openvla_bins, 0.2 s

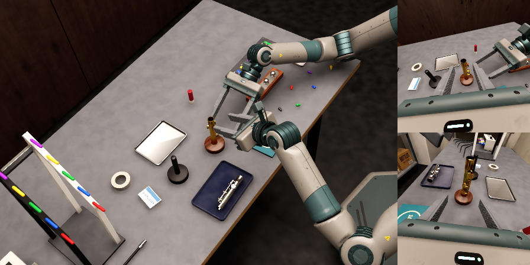R 88 -32 1578, -46 88 3, -79 -43 44, 90. L 81 -27 1421, -54 -16 83, 71 -61 35, 52. Camera 1309, -11 -59 -80

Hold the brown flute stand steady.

127 130 128 128 128 128 179 127 128 131 129 127 128 104
